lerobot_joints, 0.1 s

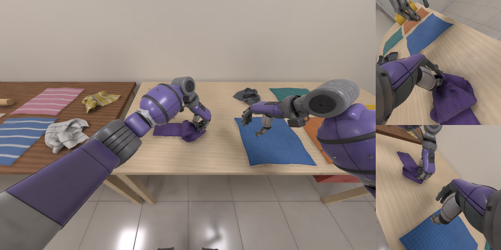R joints 49 50 -10 120 60 -83 4, 481 -239 933, 0 1 -100, 86 50 1, 44, tips 15 17 124, 21 76 126, 4 76 126, -13 77 122. L joints 87 2 -51 54 65 -82 -56, 568 -49 833, 1 17 -98, 7 98 17, 0, tips 18 -49 121, 28 -57 126, 4 -49 123, -13 -49 122. Torso joints 412. Base. Head 0 48. Camera 172 0 1290, 67 0 -74, 0 -100 0
{"right_j1.pos": 49.3, "right_j2.pos": 50.1, "right_j3.pos": -10.4, "right_j4.pos": 120.2, "right_j5.pos": 60.4, "right_j6.pos": -82.8, "right_j7.pos": 3.5, "right_grip.pos": 46, "right_thumb_x.pos": 14.8, "right_thumb_y.pos": 17.2, "right_thumb_z.pos": 124.1, "right_index_x.pos": 21.5, "right_index_y.pos": 76.3, "right_index_z.pos": 125.5, "right_middle_x.pos": 3.5, "right_middle_y.pos": 76.4, "right_middle_z.pos": 125.6, "right_ring_x.pos": -12.6, "right_ring_y.pos": 76.8, "right_ring_z.pos": 122.0, "left_j1.pos": 86.5, "left_j2.pos": 1.7, "left_j3.pos": -50.5, "left_j4.pos": 54.0, "left_j5.pos": 64.7, "left_j6.pos": -81.9, "left_j7.pos": -56.3, "left_grip.pos": 0, "left_thumb_x.pos": 17.6, "left_thumb_y.pos": -48.6, "left_thumb_z.pos": 120.9, "left_index_x.pos": 28.5, "left_index_y.pos": -56.8, "left_index_z.pos": 126.1, "left_middle_x.pos": 4.1, "left_middle_y.pos": -49.4, "left_middle_z.pos": 123.4, "left_ring_x.pos": -12.7, "left_ring_y.pos": -48.8, "left_ring_z.pos": 121.5, "t1.pos": 411.6, "forward.pos": 0.0, "left.pos": 0.0, "turn_left.pos": 0.0, "pan.pos": 0.1, "tilt.pos": 48.0}

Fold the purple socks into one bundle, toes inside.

{"right_j1.pos": 49.3, "right_j2.pos": 50.1, "right_j3.pos": -10.4, "right_j4.pos": 120.2, "right_j5.pos": 60.4, "right_j6.pos": -82.8, "right_j7.pos": 3.5, "right_grip.pos": 46, "right_thumb_x.pos": 15.0, "right_thumb_y.pos": 17.7, "right_thumb_z.pos": 124.1, "right_index_x.pos": 21.4, "right_index_y.pos": 75.6, "right_index_z.pos": 125.5, "right_middle_x.pos": 3.6, "right_middle_y.pos": 75.6, "right_middle_z.pos": 125.6, "right_ring_x.pos": -12.5, "right_ring_y.pos": 76.2, "right_ring_z.pos": 122.0, "left_j1.pos": 86.5, "left_j2.pos": 1.7, "left_j3.pos": -50.5, "left_j4.pos": 54.0, "left_j5.pos": 64.7, "left_j6.pos": -81.9, "left_j7.pos": -56.3, "left_grip.pos": 0, "left_thumb_x.pos": 15.6, "left_thumb_y.pos": -40.6, "left_thumb_z.pos": 123.9, "left_index_x.pos": 21.5, "left_index_y.pos": -54.8, "left_index_z.pos": 125.1, "left_middle_x.pos": 4.1, "left_middle_y.pos": -56.4, "left_middle_z.pos": 125.4, "left_ring_x.pos": -12.7, "left_ring_y.pos": -56.7, "left_ring_z.pos": 121.5, "t1.pos": 411.6, "forward.pos": 0.1, "left.pos": 0.0, "turn_left.pos": 0.0, "pan.pos": 0.1, "tilt.pos": 48.0}
